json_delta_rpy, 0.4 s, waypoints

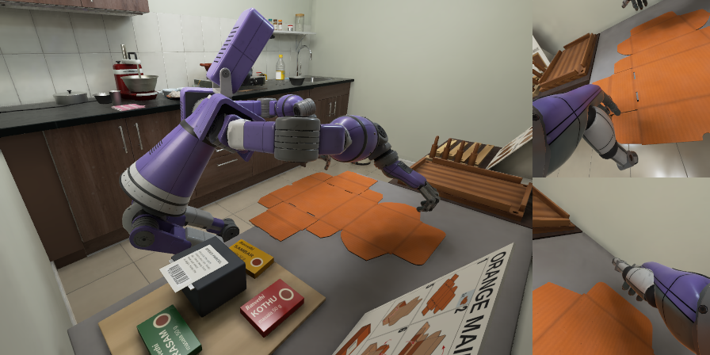R 521 -526 833, 7 -13 -99, 47 -87 15, 0, tips 64 96 80, 23 81 105, 4 84 111, -13 78 106. L 474 -115 816, -17 6 -98, -65 74 15, 48, tips 15 -4 124, 15 -90 125, 6 -44 74, -10 -40 66. Base. Camera -103 -983 1238, 35 84 -43, 92 -38 0

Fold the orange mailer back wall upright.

{"right": {"position": {"x": 0.1, "y": 0.0, "z": -0.1}, "thumb": {"thumb_x": -0.1, "thumb_y": 0.1, "thumb_z": -0.7}, "middle": {"middle_x": 0.0, "middle_y": 0.0, "middle_z": -0.1}, "ring": {"ring_x": -0.1, "ring_y": -0.1, "ring_z": -0.4}}, "left": {"position": {"x": 21.3, "y": -30.7, "z": -4.5}, "rotation": {"roll": -8.5, "pitch": -1.8, "yaw": -14.5}, "grip": 0.51, "thumb": {"thumb_x": 0.1, "thumb_y": 1.4, "thumb_z": 0.3}, "index": {"index_x": 0.8, "index_y": 0.1, "index_z": 0.2}, "middle": {"middle_x": 0.0, "middle_y": 0.0, "middle_z": 0.1}, "ring": {"ring_x": 0.0, "ring_y": 0.0, "ring_z": 0.1}}}
